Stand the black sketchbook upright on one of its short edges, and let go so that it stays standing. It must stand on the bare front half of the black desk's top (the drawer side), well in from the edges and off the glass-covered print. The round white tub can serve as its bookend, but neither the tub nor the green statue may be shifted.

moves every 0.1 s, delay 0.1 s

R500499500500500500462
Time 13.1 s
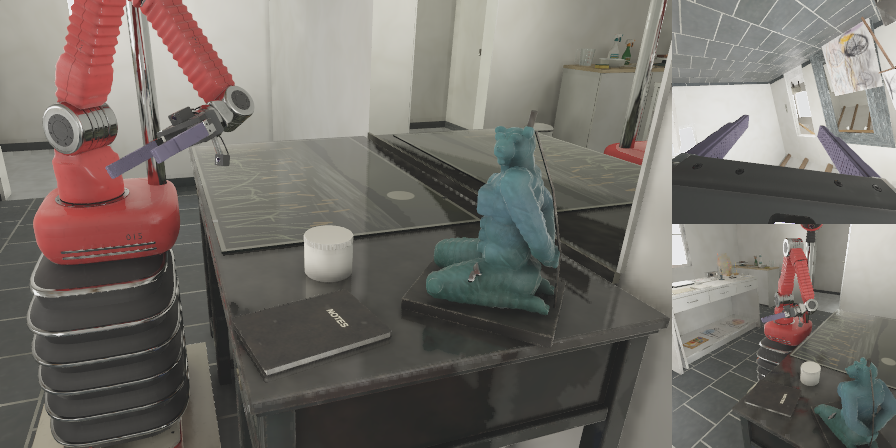C522 R410562463454519413579465450128

R503501498502501498500
R508504495505504496500
R516509490508507492500
R523514486512510487500
R529517483515513483500
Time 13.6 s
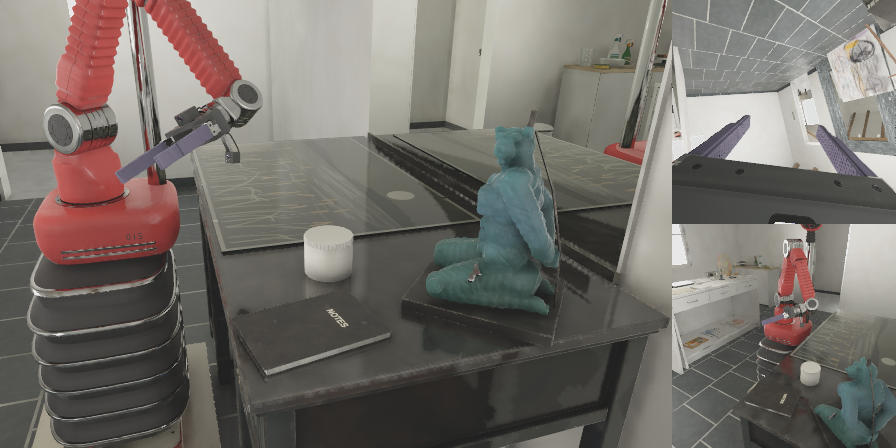C522 R415565460450530419572463442119

R534519481516514480500
R537520480515514479500
R538520480514514477500
R538520480513514476500
R538518480512514475500
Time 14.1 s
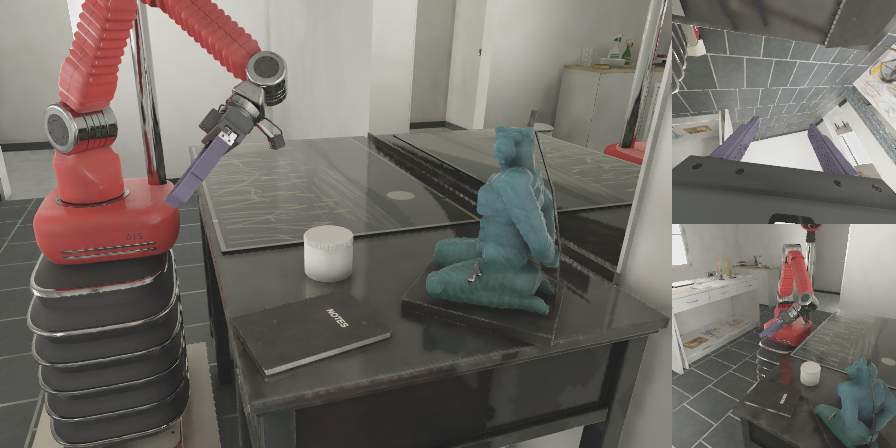C522 R433575450450568445539461417090

R539518480511513474500
R540517480509513474500
R540517480508514474500
R540516480507515473500
R540515479505515473500
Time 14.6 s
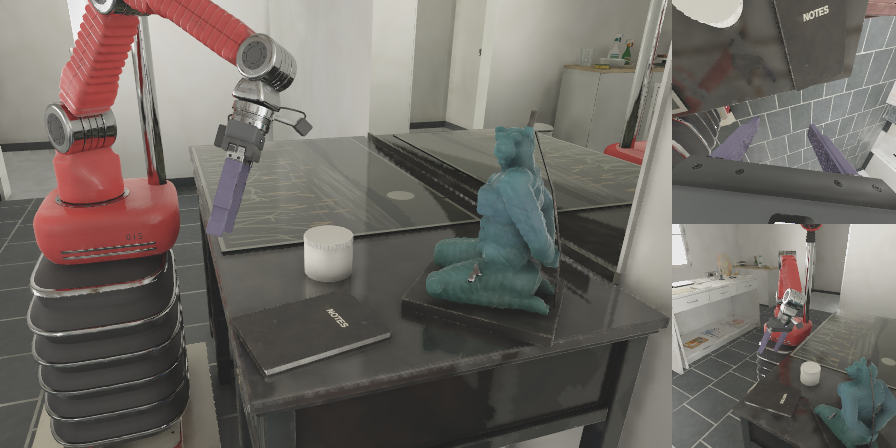C522 R453585440476592469500468405090

R541514479504515473500
R541514478503515473500
R540513477502516473500
R540515477501516473500
R541517476500516473500
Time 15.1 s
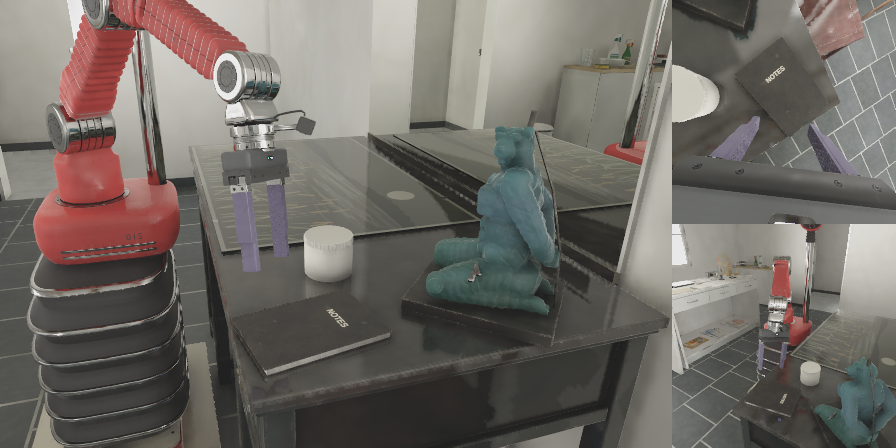C522 R475592428514596476462483409090

R537522478500515476500
R531527481500512481500
R522527487499508487500
R514523493499505492500
R507514498
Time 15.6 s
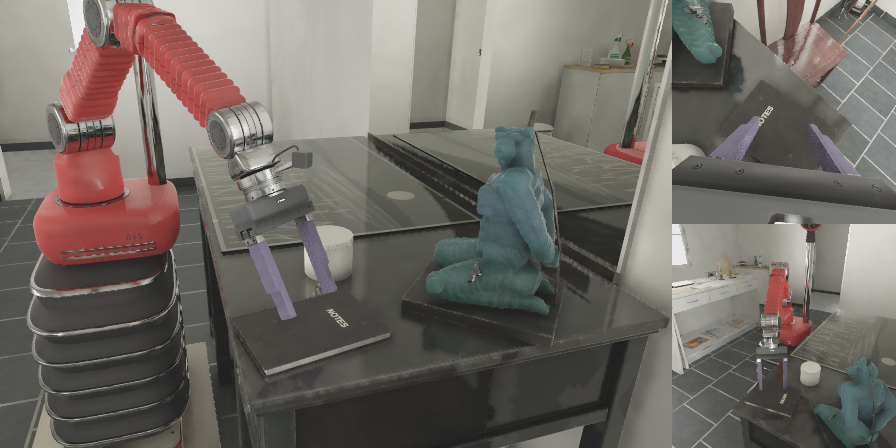C522 R490604418539587470440499420090

hold
hold
hold
hold
hold
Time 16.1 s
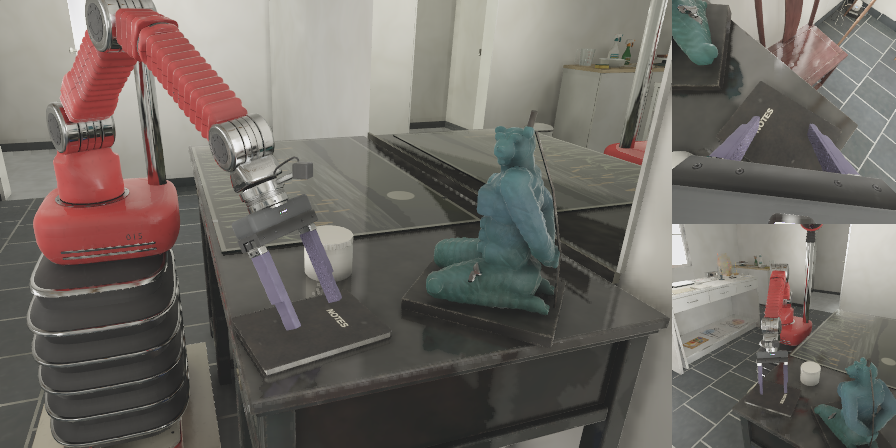C522 R492607417540586469439500420090

R500498501
hold
hold
hold
R500500501
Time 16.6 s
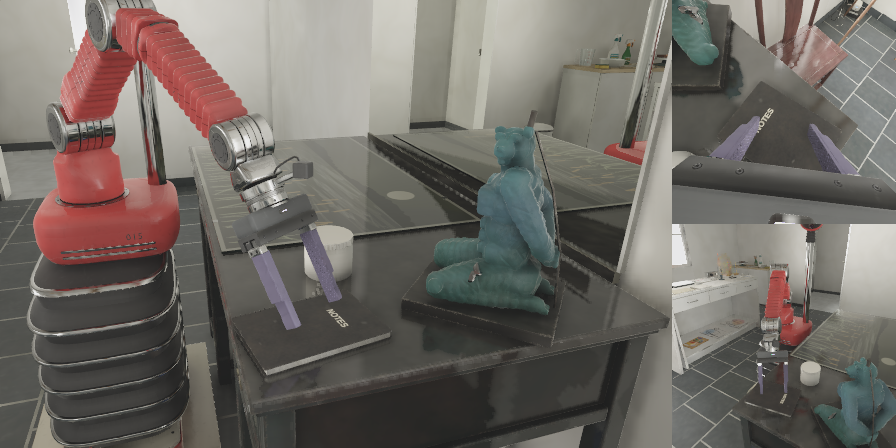C522 R492607418540586469439500420090

R500502501
R500504502
R500505502
R501505502
R501505501
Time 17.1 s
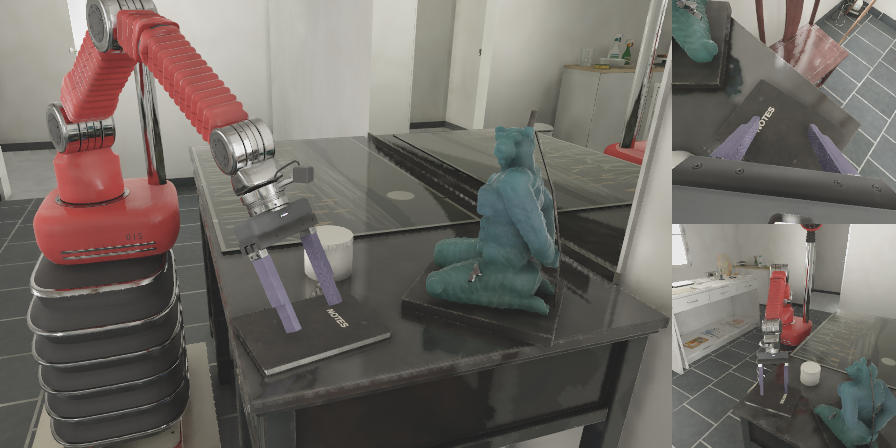C522 R492609418540586470439500420090

R500505500
R500505500
R500504500
R500499500
hold
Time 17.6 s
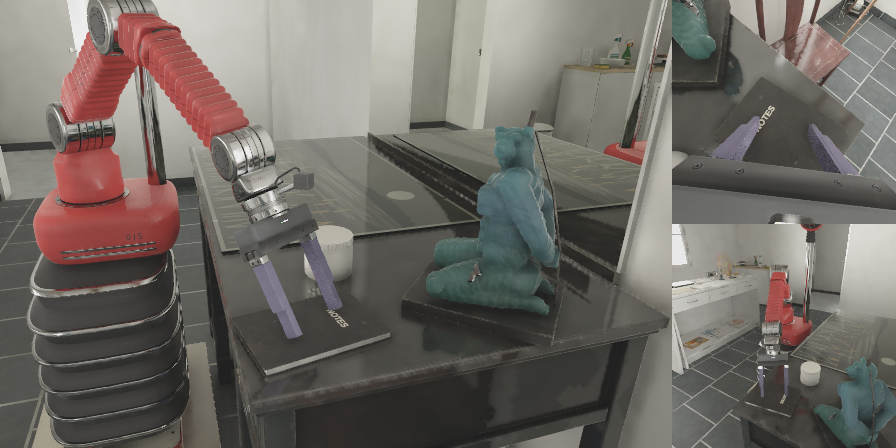C522 R492611418540586470440500420090

hold
hold
hold
hold
R500501501
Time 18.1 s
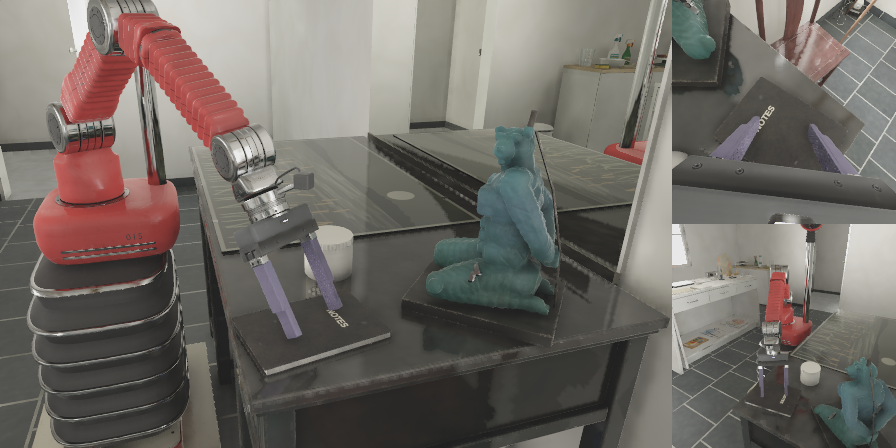C522 R492611418540586470440500420090

R499503501
R494504499
R486504496
R475504493
R468504491
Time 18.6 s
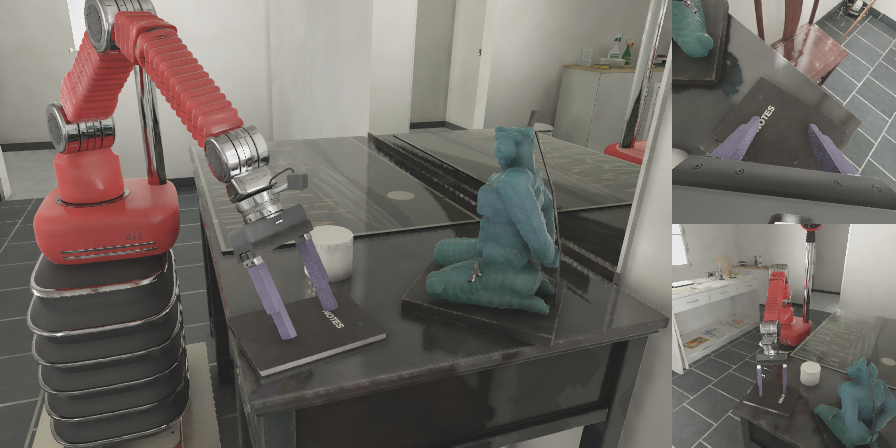C522 R489611417541586469440500420091

R465504490
R466504490
R471504492
R478503494
R487499497
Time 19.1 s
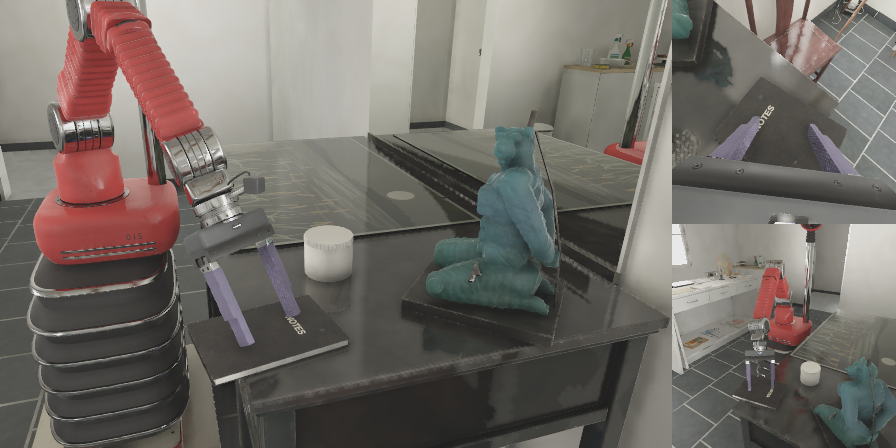C522 R474611413541586469440500420090

R492493499
R490485501504502500500
R484480503509503499500
R476484504514504498500
R471491505516504498500
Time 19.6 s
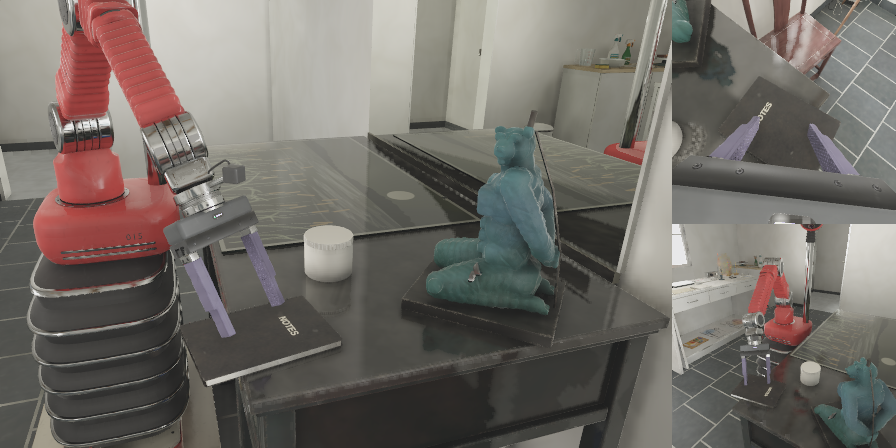C522 R468606413541588475438507422090

R472494505515504497500
R477495505513503497500
R486497503508502498500
hold
hold
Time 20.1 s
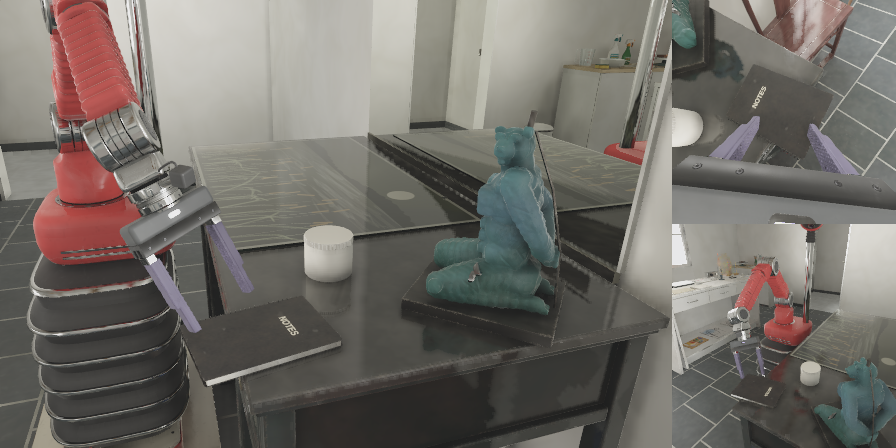C522 R457604415544589492434526429090

hold
hold
R496499502506501498460
R491499504512502495500
R485498506518503490500
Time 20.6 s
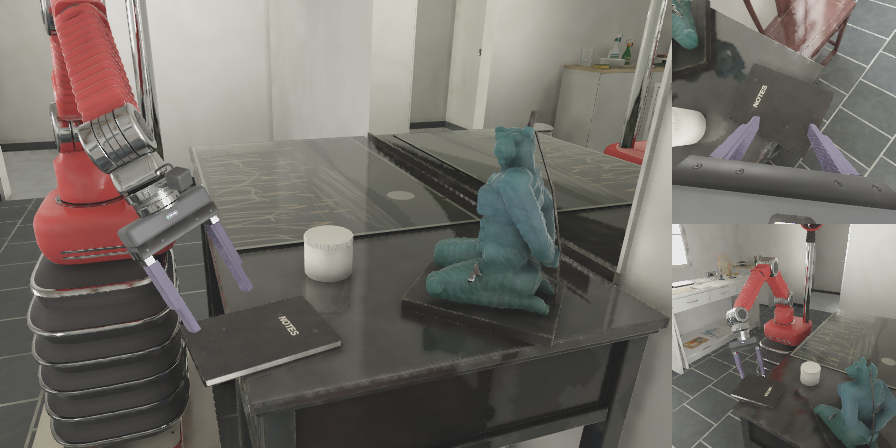C522 R456604415545589496434531431090

R482496508522504487500
R480495507523505484500
R481495507523506482500
R481495506522507479500
R481495505520508478500
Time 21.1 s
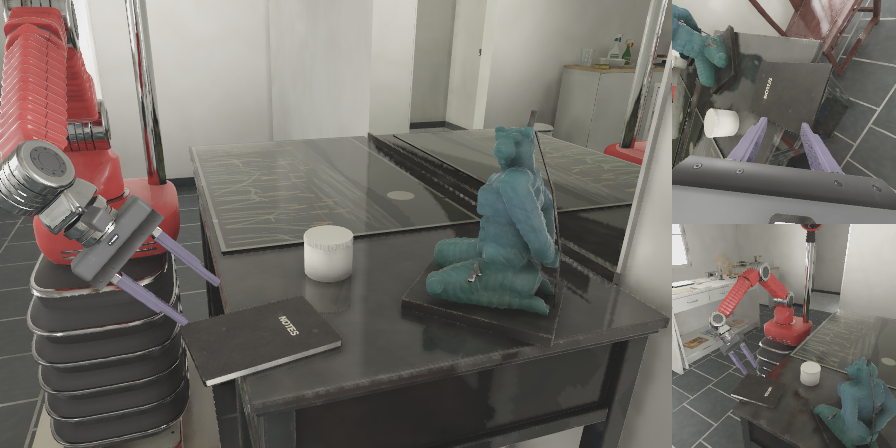C522 R447602419568570522442569456058

R482496503517510477500
R483498502515512477500
R484502500513514477500
R486506499511516477500
R490517498509518477500
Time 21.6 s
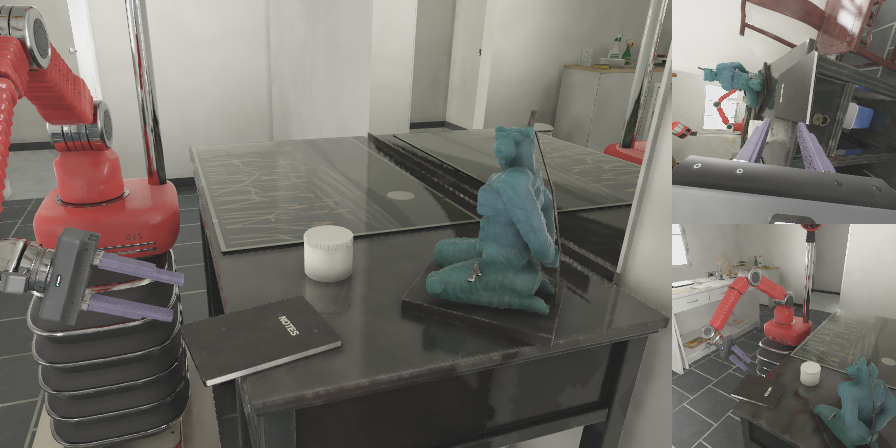C522 R438602419593531519471595487050

R497525497506519479500
R515527495504517483500
R532522494502513488500
R537513495501507494500
R533504497500503498500
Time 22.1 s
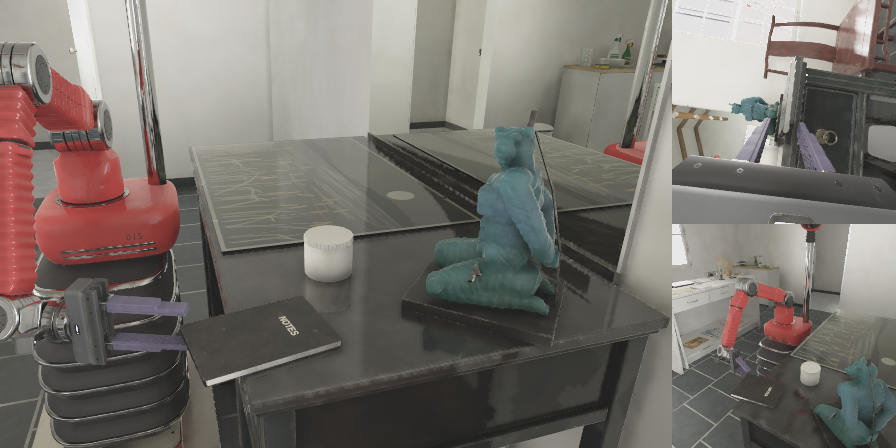C522 R444614417600500493499600500050

R526498498
R520499500
R511498500
hold
R500498500
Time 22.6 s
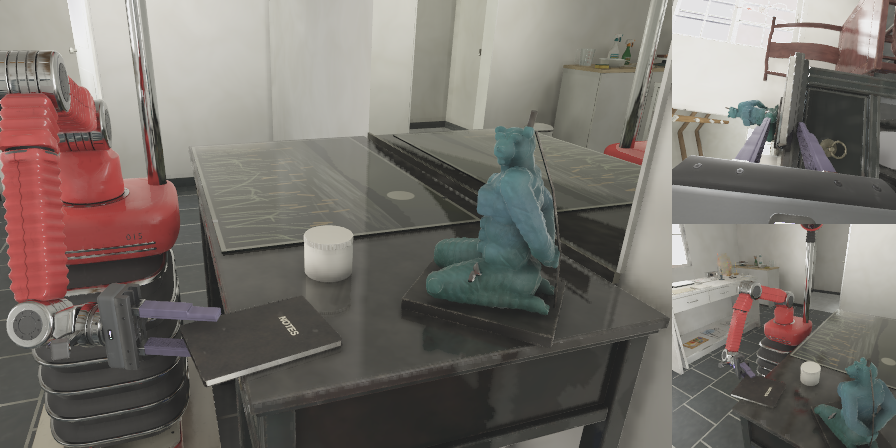C522 R455614416600500492500600499050

hold
hold
hold
R500498500500500500460
R500498500500500500460
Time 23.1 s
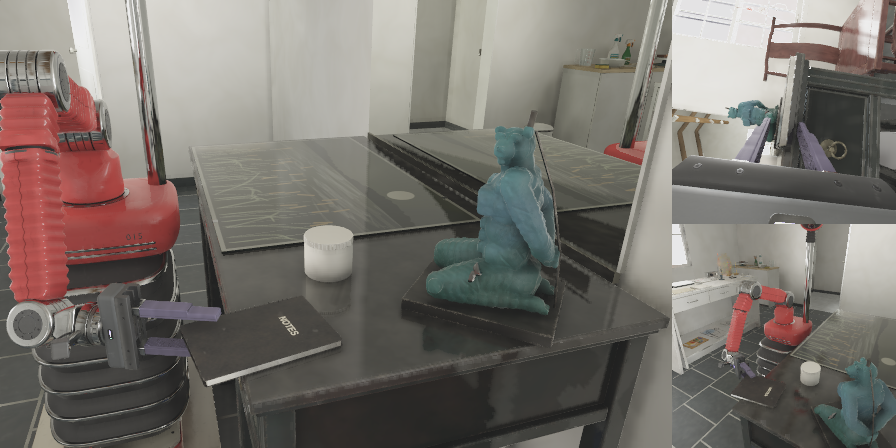C522 R455614416600500492500600499050

R500499500500500500460
R500499501
hold
R500498501500500500460
R500499500500500500467
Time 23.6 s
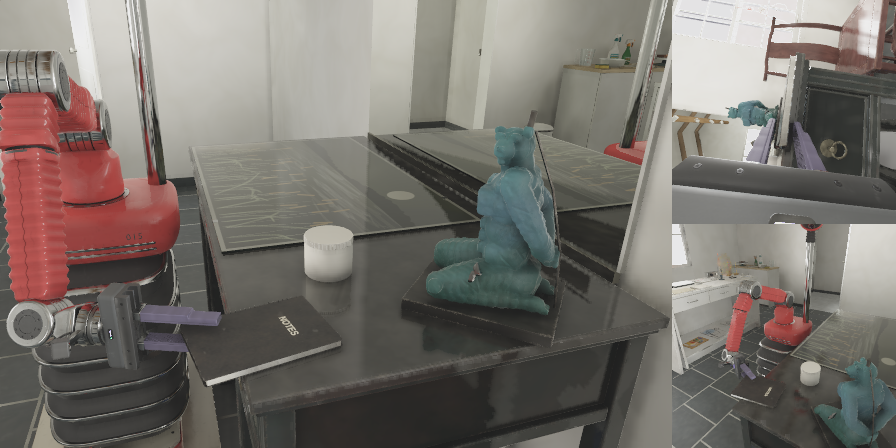C522 R455614416600500492500600500029

hold
hold
hold
hold
hold
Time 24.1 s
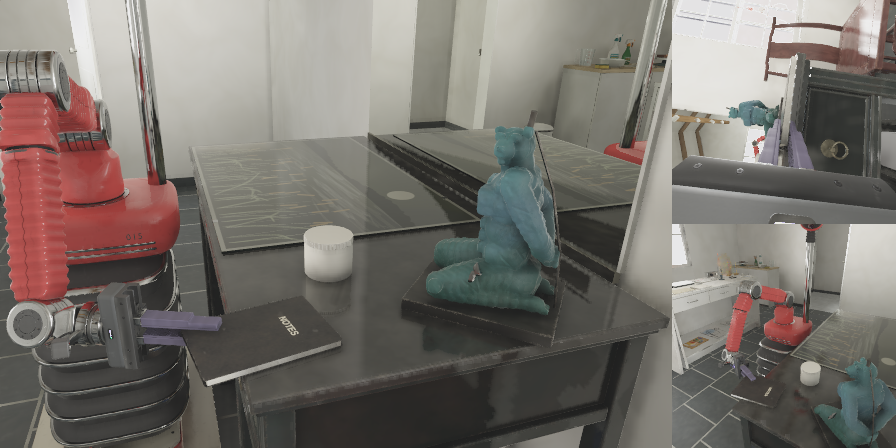C522 R455614416600500492500600500013

R500495500
R500487500
R502477502499497502500
R507470505496492505500
R512468508493487508500
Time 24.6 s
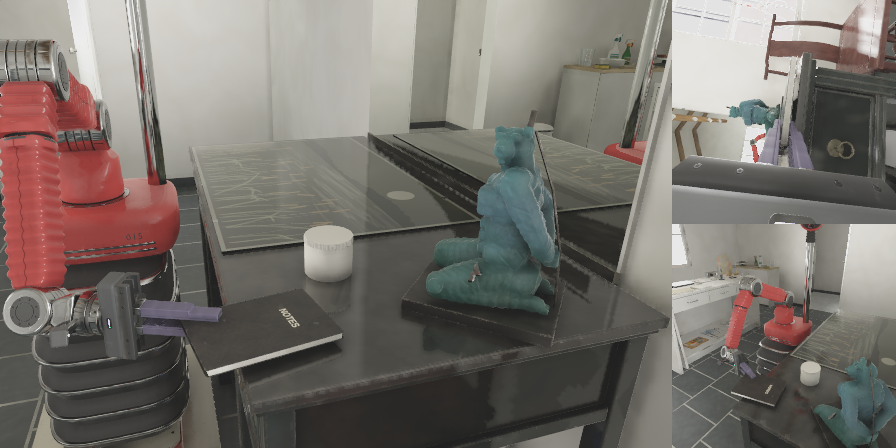C522 R456609417600503495497600499013

R515469510491483511500
R517471511490482512500
R518470511488483513500
R518469511486484513500
R517468510485485513500
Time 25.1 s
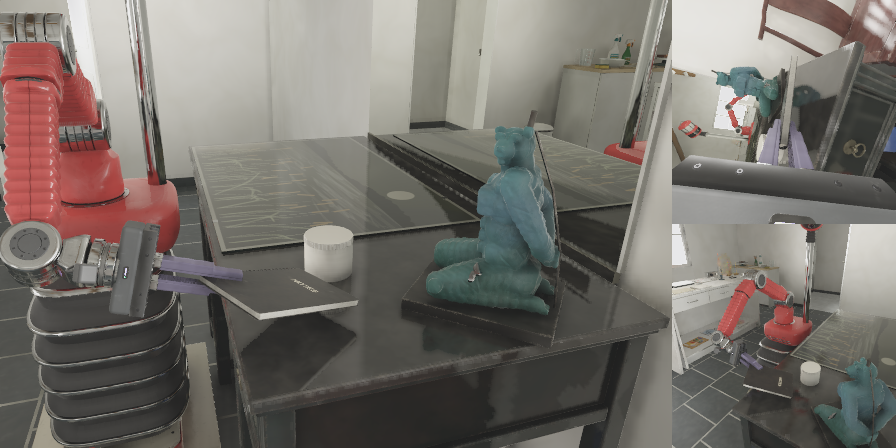C522 R464594422593528522477595477013

R517469509484486513500
R517470508483487513500
R518470507482488512500
R518472507481489511500
R518473506479490510500
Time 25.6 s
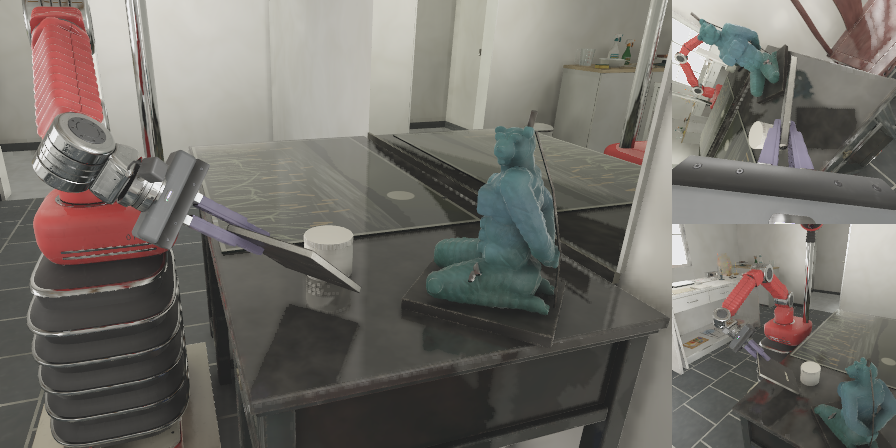C522 R473580426575559529464574444013

R517475506478490510500
R518478505478491509500
R518482504478492508500
R518488503477492507500
R516493503476493506500
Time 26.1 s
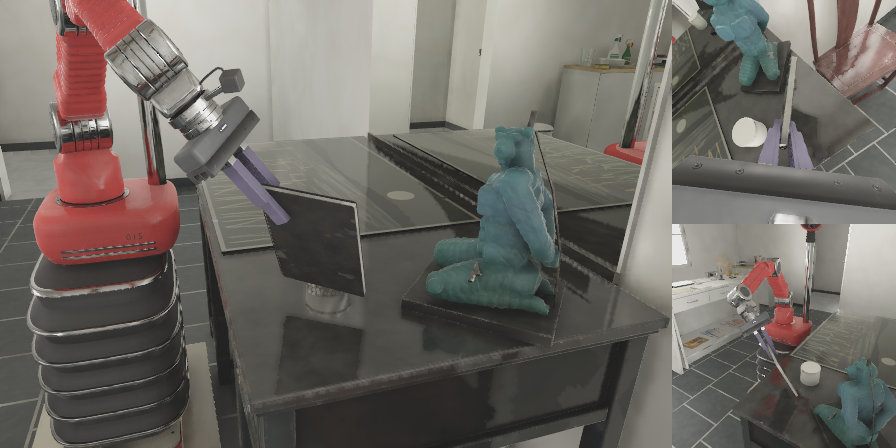C522 R482570428558580512464538415013

R514499502477494504500
R511503501480495503500
R507508500485496502500
R504508500489497501500
R501506500494498501500
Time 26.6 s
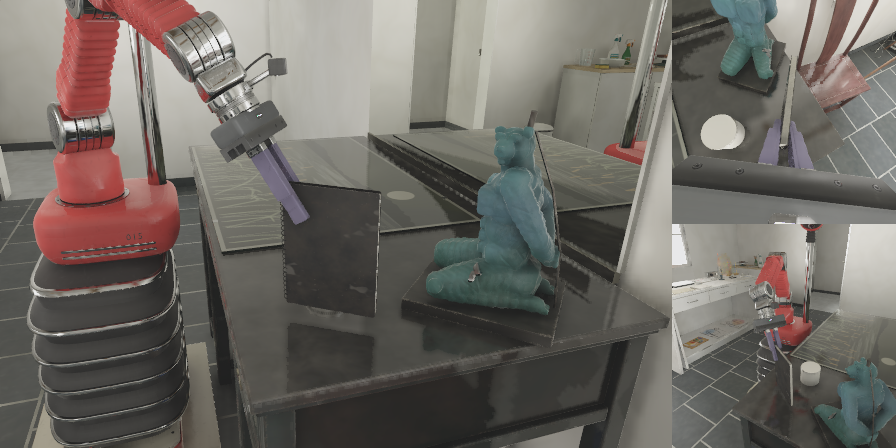C522 R488573429552585487471504404013

R501502501
hold
hold
R499497500499500499500
hold
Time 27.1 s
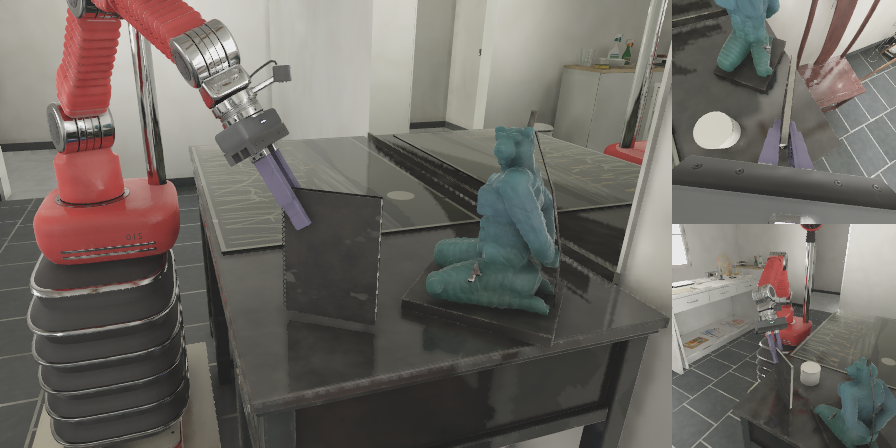C522 R488574429551585485472500404013

hold
hold
hold
hold
R501498500
hold
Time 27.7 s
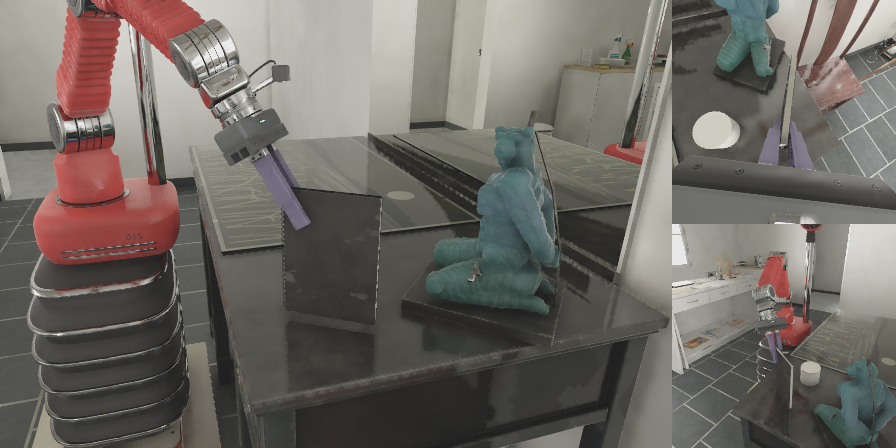C522 R488574429551585485472499404013

hold
R500497500
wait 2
R500500500
R500502500
R499504500
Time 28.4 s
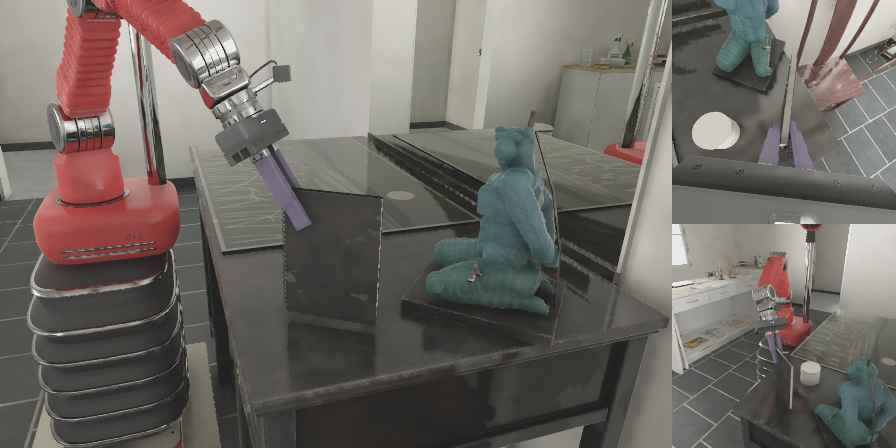C522 R488575428551585485472499404013

R499503501
R500504501
R500504501
R500504500
R499498500
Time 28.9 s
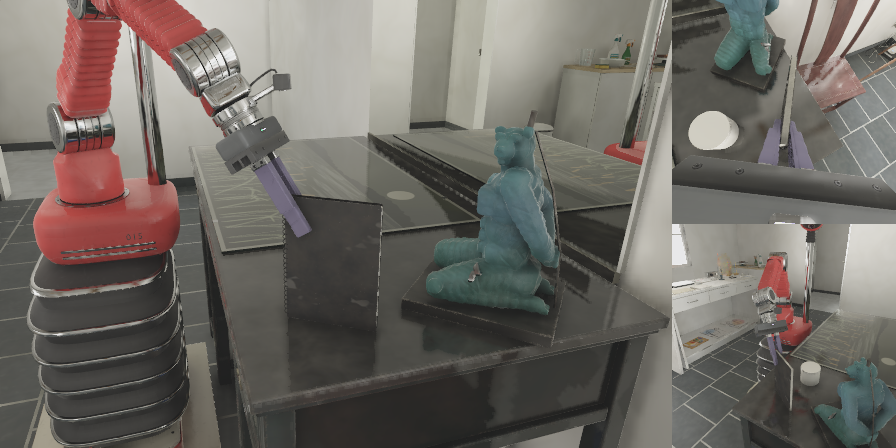C522 R488577428551584485472499404013

hold
hold
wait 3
R500499501500500500513
hold
hold
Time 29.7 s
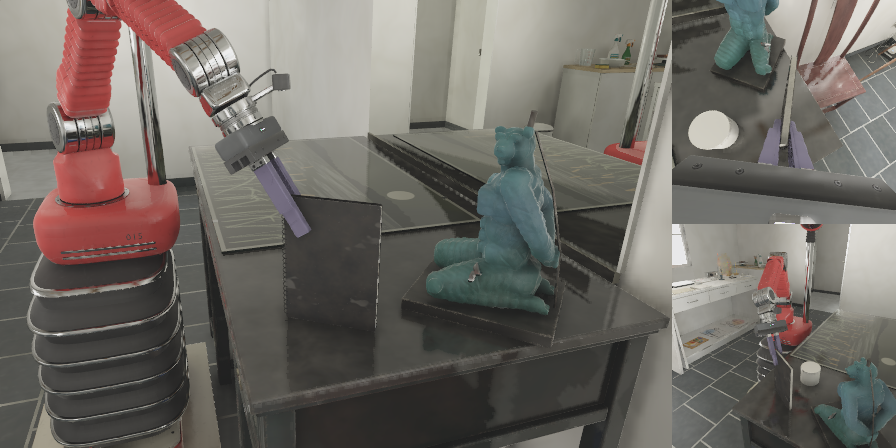C522 R488577428551585485472499404013

hold
R500499500
hold
hold
hold
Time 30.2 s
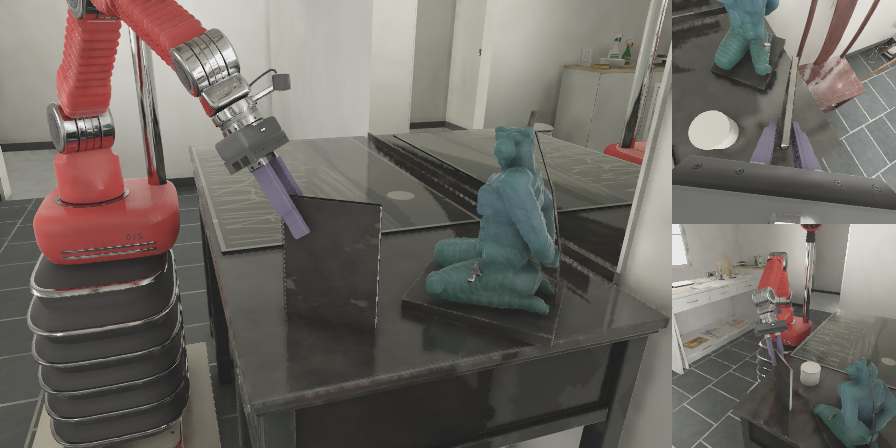C522 R488577428551585485472499404026

hold
R498495501500500500534
R495490502
R490481503
R485474505
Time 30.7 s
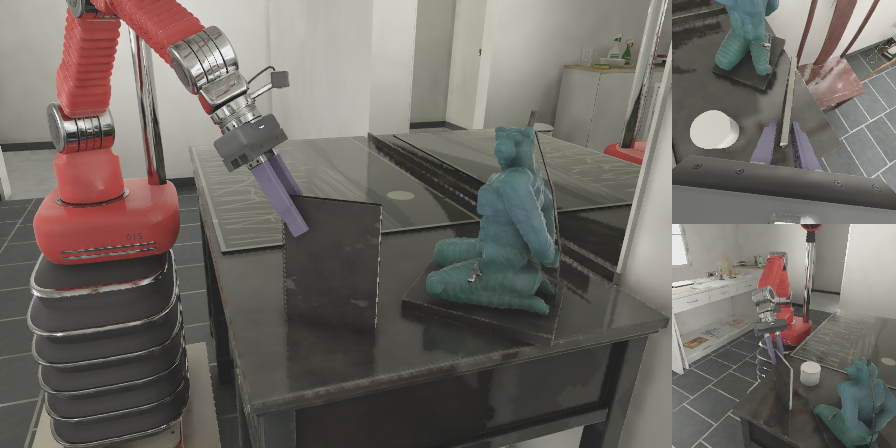C522 R487576429551584485472499404026

R480466506
R476459507
R473455508
R473454508
R477459507
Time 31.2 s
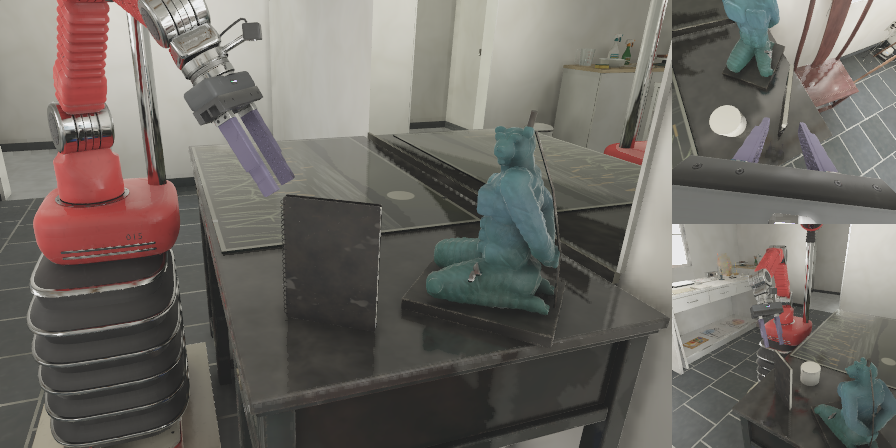C522 R477558432551584484472499404058

R480466506
R485475505
R490482504
R495491501
hold
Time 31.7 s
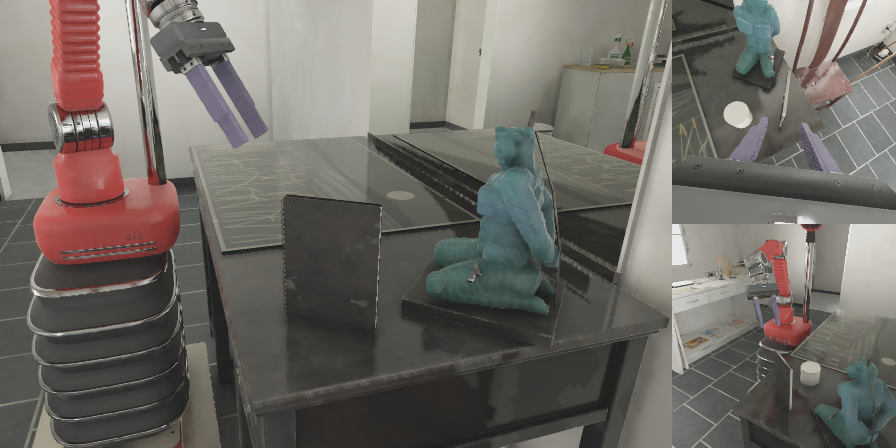C522 R468543434551584485472499404060

hold
hold
hold
hold
hold
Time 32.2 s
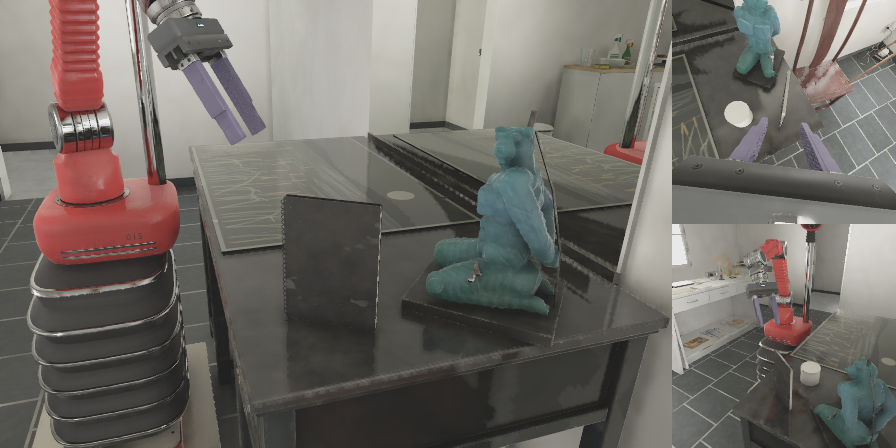C522 R467542434551585485472500404060

hold
hold
hold
hold
hold
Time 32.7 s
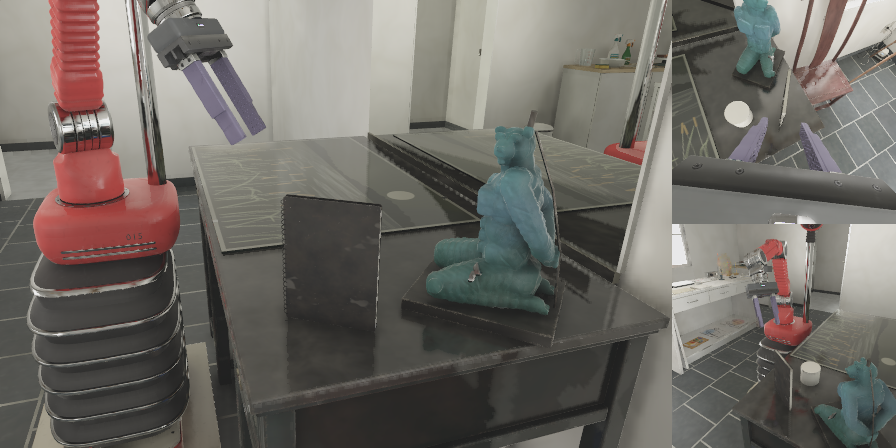C522 R467542434551585485472499404060

done
